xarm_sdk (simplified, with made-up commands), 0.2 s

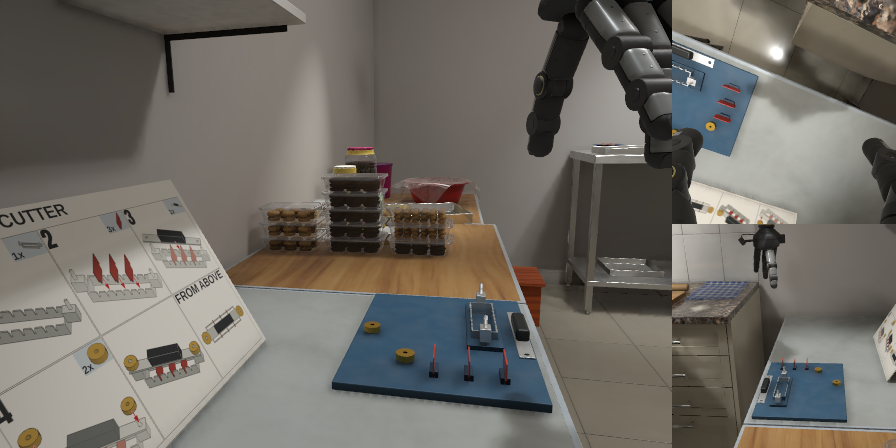R 701 133 323, 0 0 -100, 7 100 0, 152, tips 0 -89 176, 30 125 157, 0 86 179, -30 125 157. Camera 1005 537 334, -16 -97 -19, -99 17 -2
arm.set_servo_cartesian([701.5, 133.3, 323.0, -179.9, 0.0, 176.1])
arm.set_gripper_position(846)
arm.move_thumb(0.0, -88.6, 176.4)
arm.move_index(30.3, 124.6, 156.8)
arm.move_middle(0.0, 86.3, 178.6)
arm.move_ring(-30.3, 124.6, 156.8)

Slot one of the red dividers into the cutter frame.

arm.set_servo_cartesian([708.8, 118.0, 314.8, -180.6, 0.2, 166.6])
arm.set_gripper_position(746)
arm.move_thumb(0.0, -78.6, 175.4)
arm.move_index(30.3, 124.3, 157.2)
arm.move_middle(0.0, 76.3, 177.6)
arm.move_ring(-30.3, 124.3, 157.2)
